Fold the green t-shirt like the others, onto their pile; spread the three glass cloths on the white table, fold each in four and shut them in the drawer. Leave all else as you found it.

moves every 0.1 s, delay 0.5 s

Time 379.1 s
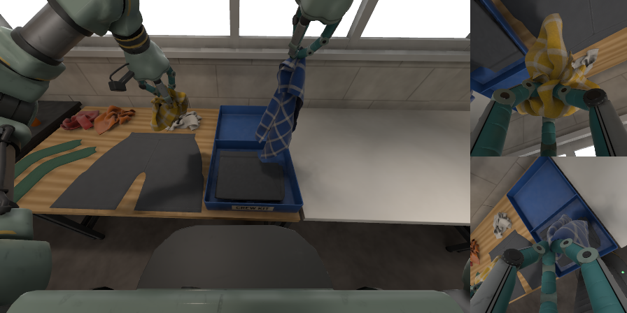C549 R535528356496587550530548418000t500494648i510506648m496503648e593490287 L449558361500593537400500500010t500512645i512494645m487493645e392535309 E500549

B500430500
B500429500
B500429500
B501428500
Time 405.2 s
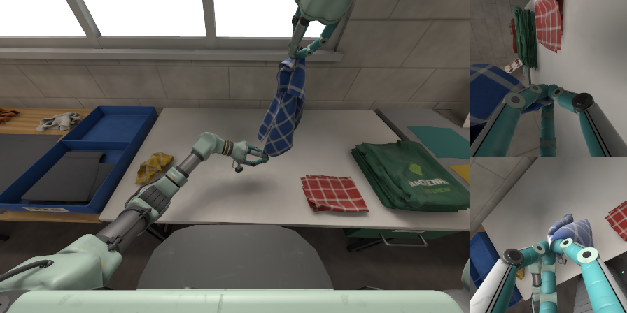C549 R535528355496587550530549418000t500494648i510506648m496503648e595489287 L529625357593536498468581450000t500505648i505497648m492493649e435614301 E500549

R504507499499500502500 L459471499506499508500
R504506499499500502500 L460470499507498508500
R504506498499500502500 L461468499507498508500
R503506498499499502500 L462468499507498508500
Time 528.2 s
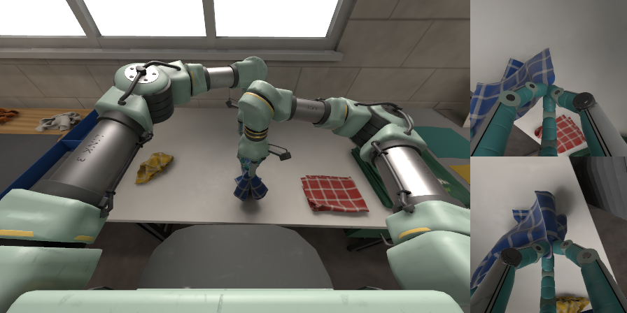C549 R513605328500600499412500452004t500494647i508507648m489505646e582557321 L514605370504600504508496600000t500505647i509495647m493497646e456539324 E500549

hold
hold
hold
hold
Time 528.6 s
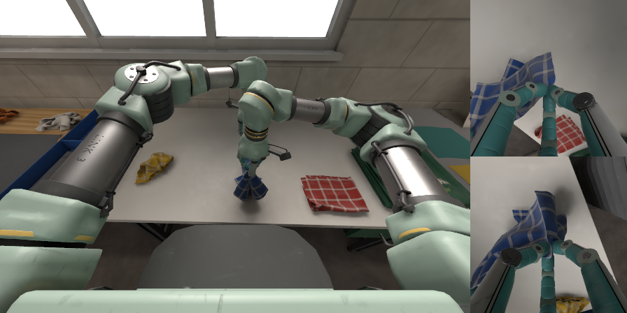C549 R513605328500600499412500452004t500494647i508507648m489505646e582557321 L514605370504600504508496600000t500505647i509495647m493497646e456539324 E500549

hold
hold
hold
hold
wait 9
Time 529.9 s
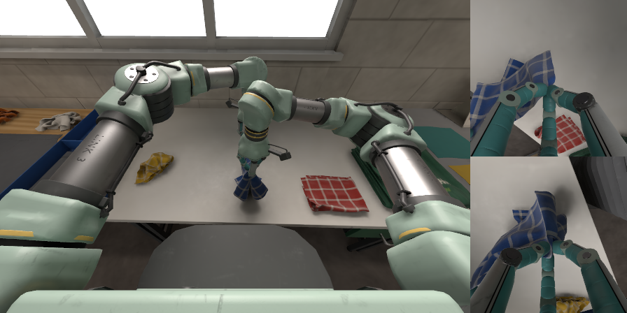C549 R513605328500600499412500452004t500494647i508507648m489505646e582557321 L514605370504600504508496600000t500505647i509495647m493497646e456539324 E500549

hold
hold
hold
hold
hold
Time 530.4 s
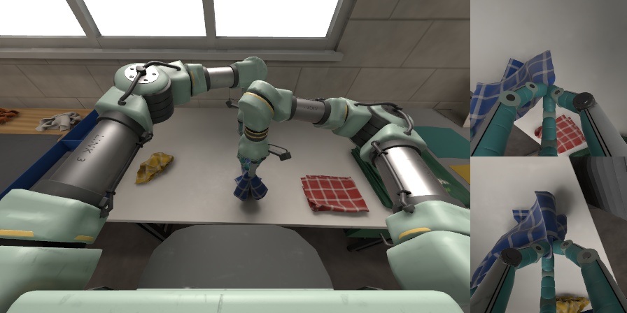C549 R513605328500600499412500452004t500494647i508507648m489505646e582557321 L514605370504600504508496600000t500505647i509495647m493497646e456539324 E500549

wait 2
R499497499 L499498499
R499492499 L499493499
R499486498 L499486498
R499477498 L499476498
R499469498 L499468498
R499463499 L499463499
R499461499 L499462498
R499461499 L499461498
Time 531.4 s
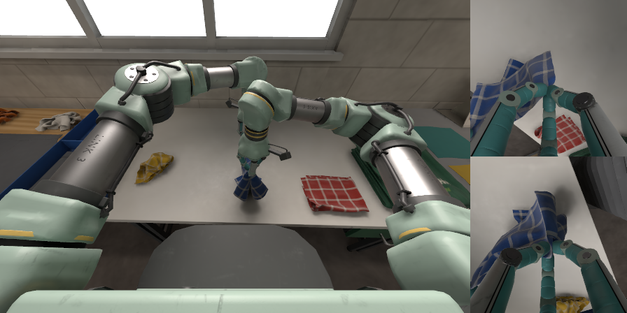C549 R513605328500600499412500452004t500494647i508507648m489505646e581557321 L514605370504600504508496600000t500505647i509495647m493497646e456538324 E500549

R500464499500498500500 L499463498500499500500
R502473500501493499500 L496472499501493500500
R505484501502487498500 L492484500501487499500
R510492503502483497500 L486492501501482498500e489491499
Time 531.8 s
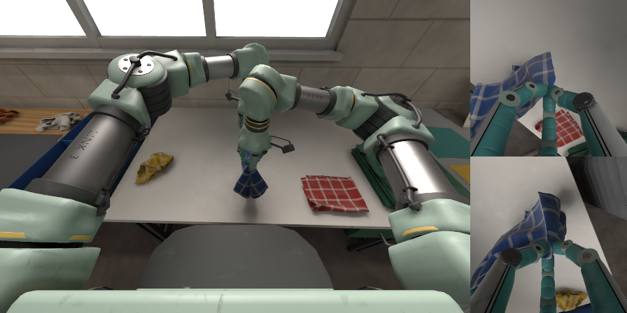C549 R513596328500600499412500452004t500494647i508507648m489505646e581551321 L514596370504600504508496600000t500505647i509495647m493497646e456534323 E500549

R513496504502480497500 L482496501501480498500
R514497506503480497500 L481497501501480498500
R513497506503480497500 L482497499501480498500
R512497506503480497500 L484497498501480497500
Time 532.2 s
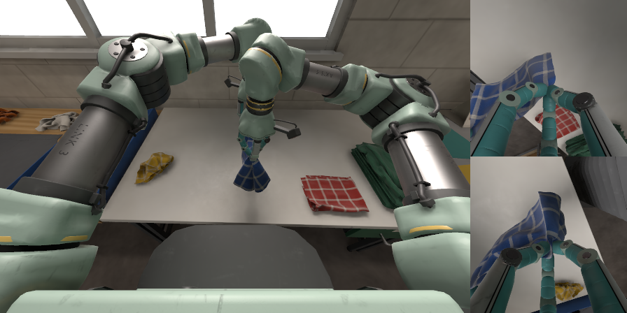C549 R513585328500600500413500450004t500494647i508507648m489505646e581542321 L514585370504600504506496600000t500505647i509495647m493497646e457528322 E500549

R512497507503479497500 L484497497502479498500
R512497508503479497500 L484497497502479498500
R511497509503479497500 L485497496502479498500
R511497510503480498500 L485497496501480498500
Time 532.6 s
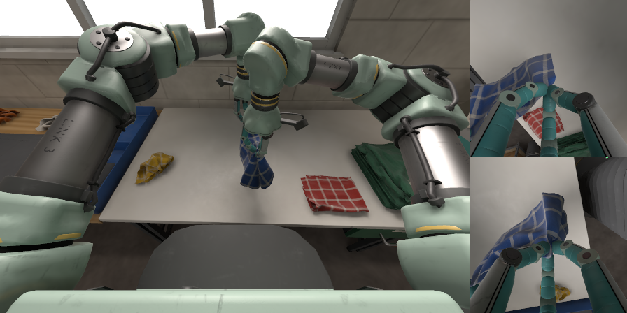C549 R517584330503600502425504434004t500494647i508508648m489505646e583538320 L509583371504600506485494599000t500504647i509496647m493497646e452524321 E500549

R511497511503480498500 L486497495501480497500e488490496
R510496511503480497500 L486497494501480498500
R509497511503479497500 L487497493501479498500
R509497512503479497500 L488497492501479498500
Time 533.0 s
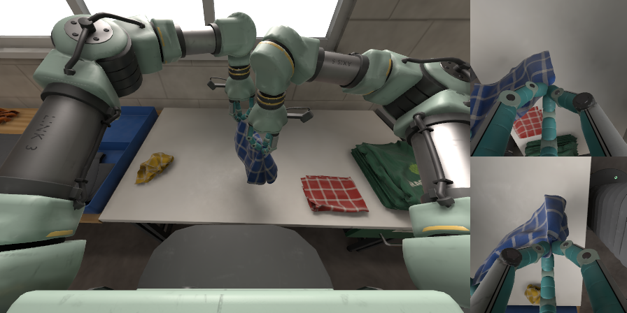C549 R521583333505600506442508419004t500493647i507508648m489505646e587534318 L504583370505599509463493593000t500504647i509496647m493497646e446521320 E500549

R508497513503479497500 L488497492501480498500
R508497514503480497500 L488497491502480498500
R507497514503480497500 L489497491502480498500i473511479
R507497515503480497500 L490497490502479497500
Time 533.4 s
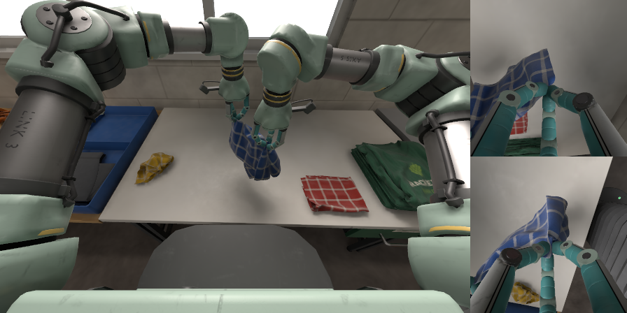C549 R525582337506599511465512407004t500493647i507508648m489505646e590531315 L499582369505599512440493580000t500504647i510496647m493497646e440516318 E500549

R506497515503480497500 L491497490501479497500m524516480
R505497515503479498500 L492497490501480498500
R504497515503479498500 L493497489501480498500e500487493
R503496517503479498500 L493497488501480498500e501485492
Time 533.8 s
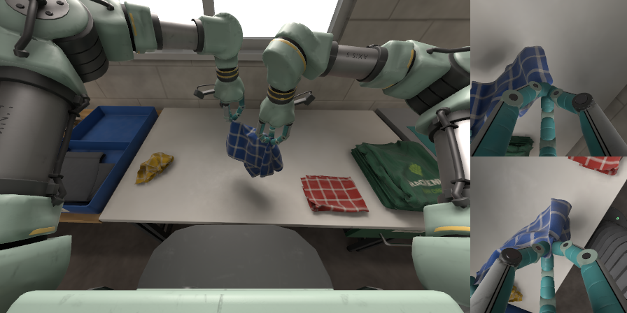C549 R528582341506599515485516402004t500493647i507508648m489505646e592530314 L496582367504599514425494566000t500503647i508500646m495495646e437513317 E500549

R503496518503480497500 L494496488502479498500t500480486
R502496519503480497500 L495496487502479498500t500482487i475510482m521515483
R501497519503480497500 L496497487501480497500t500489492i483506489m513510490e499493495
R500497514503483498500 L497499490500483495500t500496496i491500495m505505496e491503500
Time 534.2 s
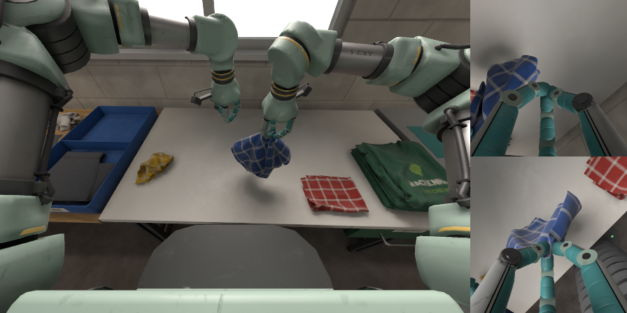C549 R530581347505598519508519402004t500493647i506508648m488504646e594528313 L493581365504598517412495547000t500503647i508499647m496494646e434509314 E500549

R500498509503486498500 L497502493500487492500t500499498i495498498m501502499
R500498504502491499500 L499510496499492487500i495498498
L500519498498497483500i495498498
L502528498498500481500
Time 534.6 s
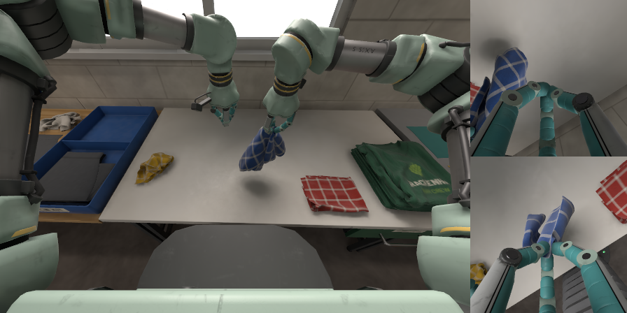C549 R531581353503597523531521407004t500493647i506508648m488504646e594527312 L491581362501598520403496526000t500503647i508499647m496494646e434503311 E500549

L503532498498502481500m503501498
L504533499498502481500
L506532499497502480500
L507528499495502480500
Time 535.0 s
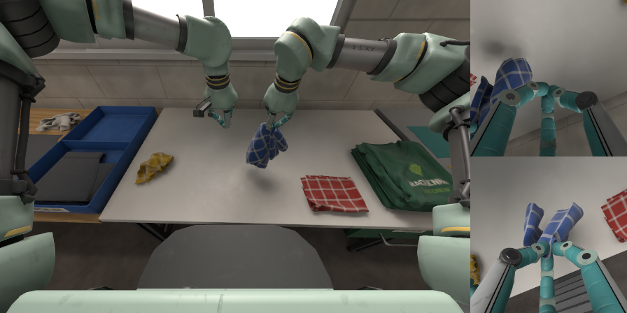C549 R531580357501597526547522414004t500493647i506508648m488504646e594527312 L491581359506598520401504509000t500506646i510498647m494495646e430504310 E500549

L508526498494502480500t500498499
L510523499494502480500
L512522499494503480500m502501499
L513521499494503480500
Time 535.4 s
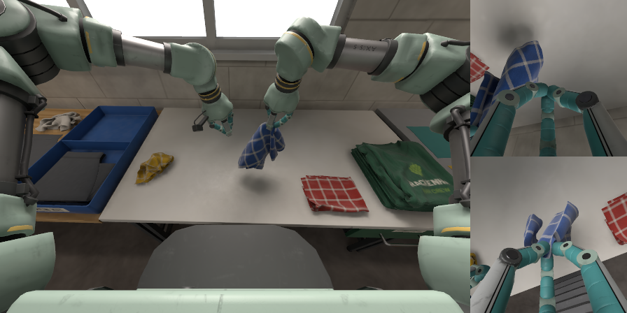C549 R531580357500597526548523415004t500493647i506508648m488504646e595527312 L493591359526595518404525510000t500505646i509496646m493495646e419515314 E500549

L514521499494503480500
L515520499494502480500
L516520499496501479500
L518519499497500479500e497554497
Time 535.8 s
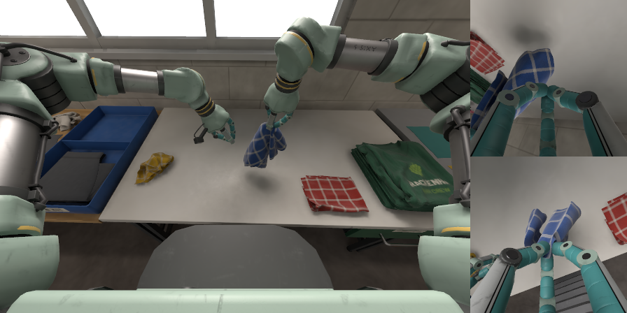C549 R532580357500597526548523415004t500493647i506508648m488504646e595527312 L496600359547588511412546509000t500505646i509496646m493494646e410531316 E500549

L520519498499500479500
L522518498499500479500
L522517498500500480500
L520513498500500482500
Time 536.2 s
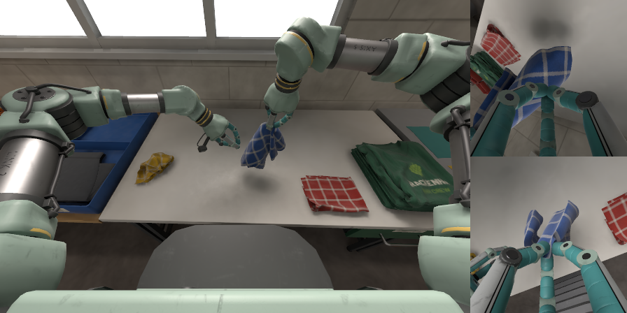C549 R532580357500597526548523415004t500493647i506508648m488504646e595527312 L501607359565576503424565508000t500505646i509496646m493494646e406548316 E500549

L516510498500499486500t500496499i495501498m503502499
L510505498500499491500t500488495i486507492m512508493
Lt500481489i477512484m521513485
L502499499t500478486i474514480m525515480
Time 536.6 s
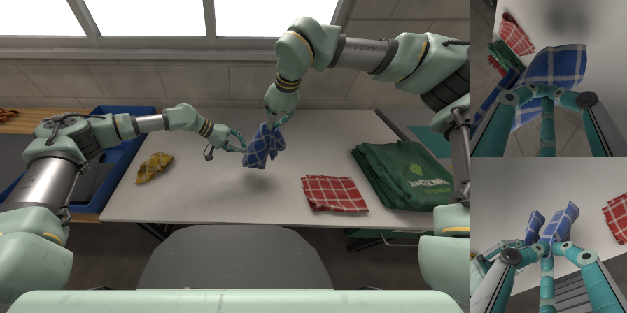C549 R532580357500597526548523415004t500493647i506508648m488504646e595527312 L509614359582557501444582507000t500505646i509496646m493494646e406569315 E500549

hold
Li474515480m523516481
hold
hold
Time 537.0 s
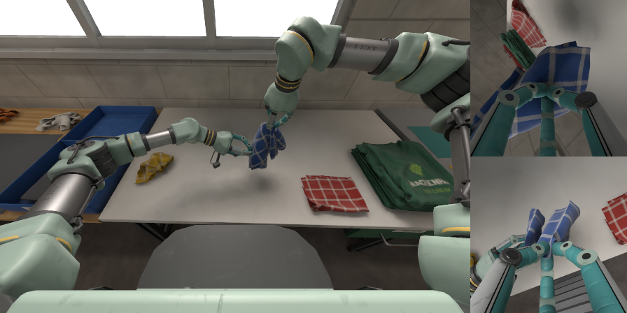C549 R532580357500597526548523415004t500493647i506508648m488504646e595527312 L514617358590544501456589506000t500504646i508496646m494494646e407579313 E500549

Lt500479487m523517481
L501498498
Lt500478486
hold
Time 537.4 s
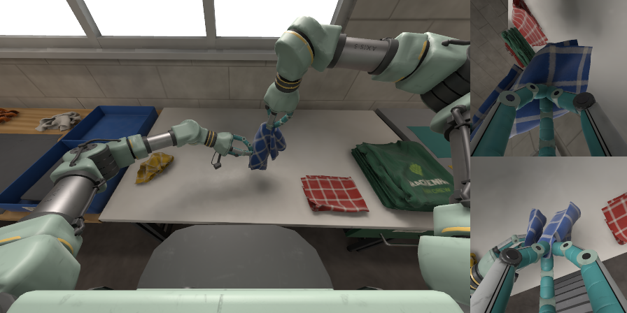C549 R532580357500597526548523415004t500493647i506508648m488504646e595527312 L514617359590543502457590506000t500503646i507496646m496494645e408580313 E500549

hold
hold
hold
hold
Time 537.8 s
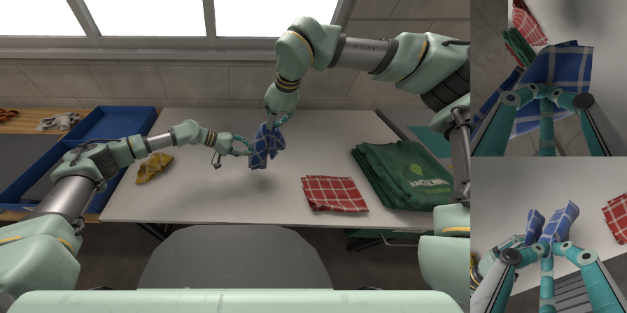C549 R532580357500597526548523415004t500493647i506508648m488504646e595527312 L514617358590543502457590506000t500503646i507496646m496494645e408580312 E500549

hold
hold
hold
hold
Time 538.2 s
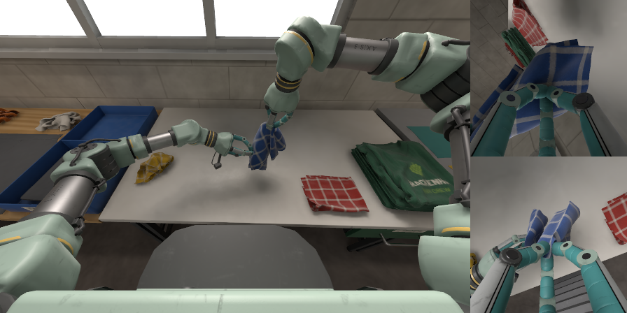C549 R531580357500597526548523415004t500493647i506508648m488504646e595527312 L514617358590543502457590506000t500503646i507496646m496494645e408580313 E500549

hold
hold
hold
R500498498500503501500 L497498499t500480487i475515481m522516482
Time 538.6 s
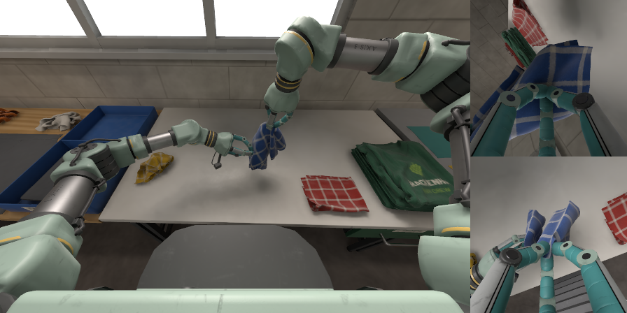C549 R532580357500597526548523415004t500493647i506508648m488504646e595527312 L514617358590543501457590506000t500503646i507496646m496494645e408580313 E500549

R500497498499506501500 L493498499499500499500t500493493i487508489m510510490
R500495498499510502500 L488497499497499499500t500514499i506497498m491498499
R500494499499513503500 L484496499496498499500t500520500i517490500m480492501
R500493499499515504500 L481495499496498499500t500522501i517489502
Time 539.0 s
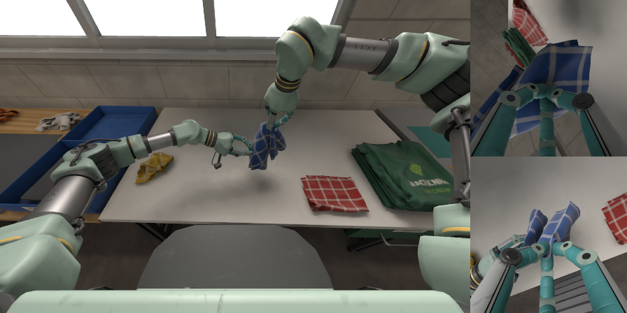C549 R532580357500597526548523415004t500493647i506508648m488504646e595527312 L514617358590543501457590506000t500503646i507496646m496494645e408580313 E500549

R500493499499516504500 L481495499496498499500
R500493498499517504500 L482496499496498499500
R500493499499517504500 L482496499496498499500
R500493499499517504500 L483495499495498499500m499499500
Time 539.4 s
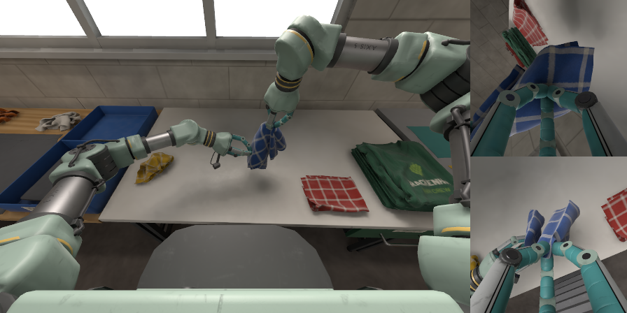C549 R532580357501597525543522413004t500493647i506508648m488504646e595527312 L513617358590543501457590505000t500506645i508497645m494495644e406580312 E500549

R500492499499516504500 L483495499495498499500
R500492498499516504500 L484496499495499499500e494505494
R500492498499516504500 L485496499496498500500e495507494
R501492499498517504500 L486497499496498500500e495508493
